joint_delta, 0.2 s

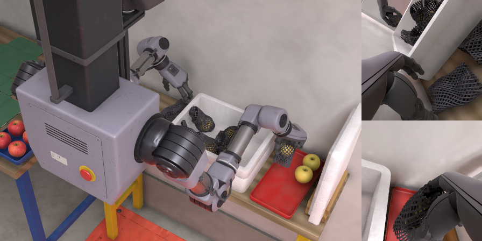R joints 22 2 88 -15 -77 27, 592 -336 117, 0 -1 -100, 88 -48 1, 58, tips 14 8 124, 24 81 126, 5 79 125, -12 43 56, -28 40 51. L joints 43 -2 58 37 -88 -96, 646 143 94, 29 -3 -96, 9 100 0, 82, tips 15 2 124, 25 -95 125, 5 -95 125, -11 -40 66, -27 -38 59. Torso joints 518. Base. Camera -654 -622 1376, 63 36 -69, 52 -85 3

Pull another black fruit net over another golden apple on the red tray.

R522495551540444401485t501516499i499491499m500493499r500500500l500500500 L505501459521519397499t500500500i500500500m500501500r500500499l500500500 B500500500
